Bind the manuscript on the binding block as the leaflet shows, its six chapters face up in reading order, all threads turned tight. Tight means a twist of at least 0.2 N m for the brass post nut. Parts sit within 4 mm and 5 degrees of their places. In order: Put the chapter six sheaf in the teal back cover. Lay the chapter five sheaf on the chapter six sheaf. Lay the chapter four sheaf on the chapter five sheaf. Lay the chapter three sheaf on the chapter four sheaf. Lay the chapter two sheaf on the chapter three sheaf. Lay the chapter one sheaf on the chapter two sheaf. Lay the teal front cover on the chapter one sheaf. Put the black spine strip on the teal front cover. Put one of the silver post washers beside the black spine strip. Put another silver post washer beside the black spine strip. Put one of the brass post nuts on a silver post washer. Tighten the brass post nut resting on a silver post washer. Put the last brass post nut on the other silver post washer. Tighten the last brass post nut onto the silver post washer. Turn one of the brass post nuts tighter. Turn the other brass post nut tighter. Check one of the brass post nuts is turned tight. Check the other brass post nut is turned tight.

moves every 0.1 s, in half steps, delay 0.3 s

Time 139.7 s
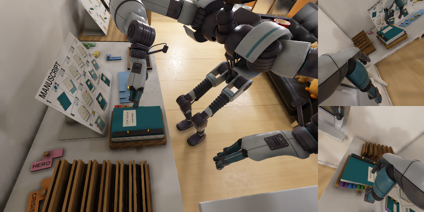C550 R486621366497600498480497402034t524522639i522598647m508554593e453558504 L574615295500600500599500512119t522514652i530370654m506370654e710555322

R470532596500526500500t500507499i501494499e522520596
R472542594500526500500t500505500i500495500e525528593
R471548592500524500500t500502500i500496500e528538594
R471548592498524501500e536540594
R474548593498524501500t500501500e539536591 Le502502499
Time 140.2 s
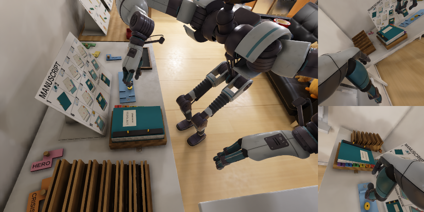C550 R479624390497600496459495409019t524530633i526585635m508554593e457562527 L574615295500600500599500512119t522514652i530370654m506370654e710554322

R475548591500524500500t500498500e543532583
R475544585500524500500t501501499i501497499m500500499
R477540576500520500500t500501500i500500501m500500501
R481536564500516500500i500499500m501500500
R486532546501512502500i500502501m500500501
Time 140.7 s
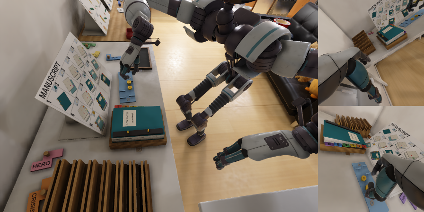C550 R471637415496600495439494421015t524533633i526582635m508554593e467572552 L574615295500600500599500512119t522514652i530370654m506370654e710555322

R492530528501508502500t500501500i500501500
R495522512
hold
R500500500
hold
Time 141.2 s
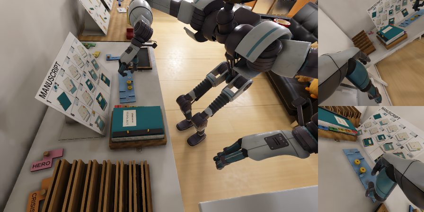C550 R466647430495600495429493430013t524534633i526582635m508554593e477580567 L574615295500600500599500512119t522514652i530370654m506370654e710555322

hold
R500504500
R499508498
R499510498
R500510500
R500510500
